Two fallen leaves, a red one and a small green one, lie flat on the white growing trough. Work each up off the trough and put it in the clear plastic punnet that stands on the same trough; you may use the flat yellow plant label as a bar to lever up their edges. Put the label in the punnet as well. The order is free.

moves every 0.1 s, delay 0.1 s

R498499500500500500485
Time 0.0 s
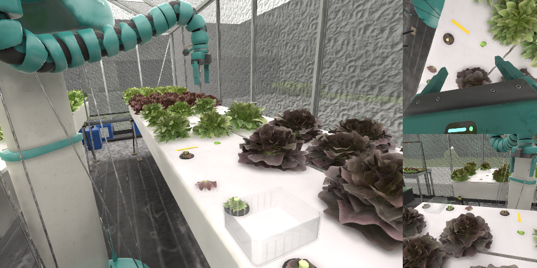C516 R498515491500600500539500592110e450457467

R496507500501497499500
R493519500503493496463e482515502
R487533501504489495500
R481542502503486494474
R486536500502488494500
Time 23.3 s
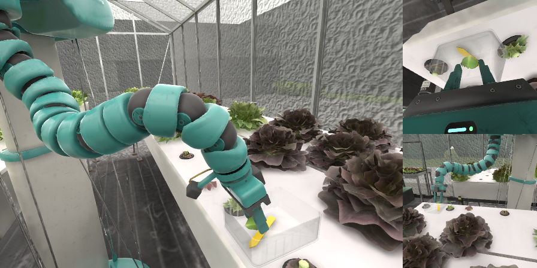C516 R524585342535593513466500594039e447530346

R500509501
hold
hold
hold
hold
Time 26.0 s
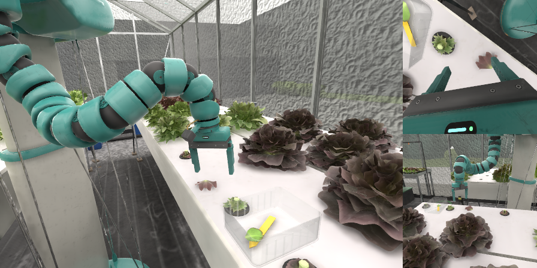C516 R503574388509600503406507534094e449523365

R486508530498484505500
R488508526498486505500
R493505516499492503500
hold
R499499501
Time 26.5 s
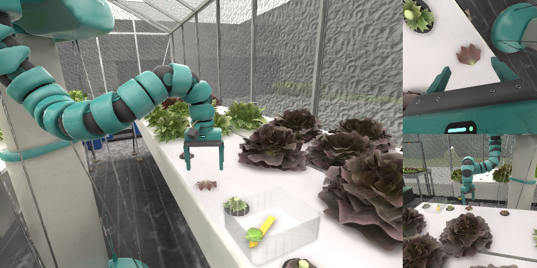C516 R497578401500600500400500509094e450522375

hold
R499501501500500500497
R499511498499500500496
R499521496
R500526496500500500497
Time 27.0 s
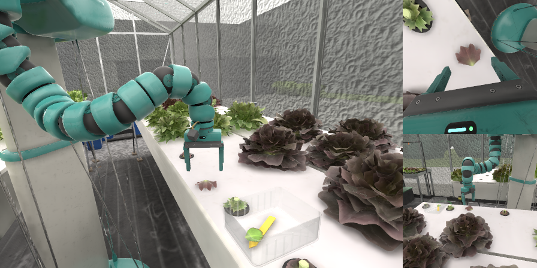C516 R497580401500600500400500509090e449523376

R500525497
R499519498500500499497
R499513501
R499506501e500513502
R499502501
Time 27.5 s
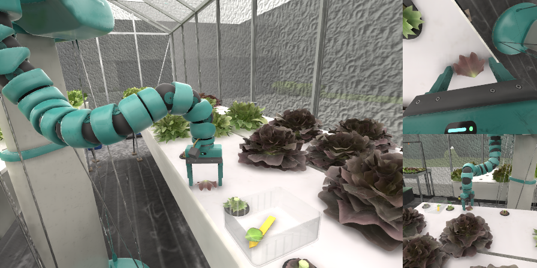C516 R497592399500600501400500509084e448530376

hold
R499500500500500500497
R499499501500500500496
hold
R500499501500500500497
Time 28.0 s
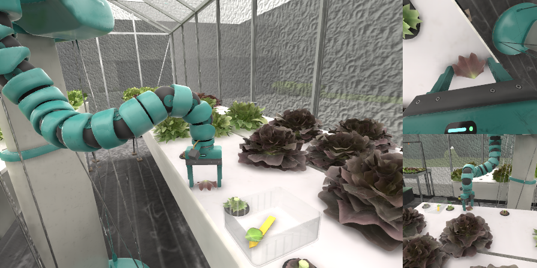C516 R497592400500600501400500509080e448532376

hold
R499500501499500500497
R499500501
R500499501500500500497
hold
